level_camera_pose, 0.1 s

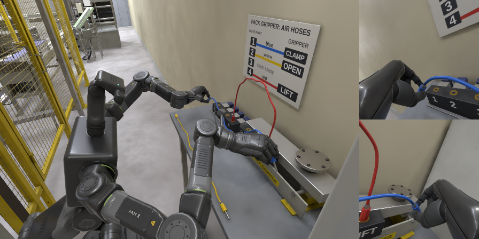R 255 467 494, 66 75 -2, 66 -60 -46, 2, tips 14 35 123, 16 60 125, 6 45 62, -10 43 56, -22 42 51. L 117 525 1026, 57 74 35, -34 60 -72, 2, tips 15 -35 124, 16 -60 126, 7 -45 63, -10 -43 56, -22 -42 51. Base. Camera 1498, -4 53 85, 100 7 0
R564617373566575498566440454002t500500500i500500500m500500500r500500500l500500500 L529631507557574535466560428002t500500500i500500500m500500500r500500500l500500500 B500500500

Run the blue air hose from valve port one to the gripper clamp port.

R562614383568573507563448442000t502511496i501489496 L531630510563573528475553419000t502484494i502516494r500501500l501501500
